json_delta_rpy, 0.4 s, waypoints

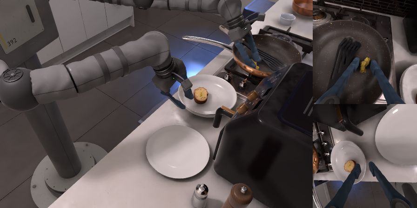R 685 84 989, 30 30 -91, -26 -89 -38, 27. L 848 421 974, 62 -14 -78, -22 -98 0, 38. Camera 875 -500 1598, -31 62 -72, 89 45 0

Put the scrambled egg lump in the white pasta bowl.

{"right": {"position": {"x": -0.1, "y": 0.0, "z": 0.0}}, "left": {"position": {"x": 0.2, "y": -0.5, "z": -0.2}, "rotation": {"roll": 0.1, "pitch": 0.0, "yaw": 0.1}, "grip": 0.14}}
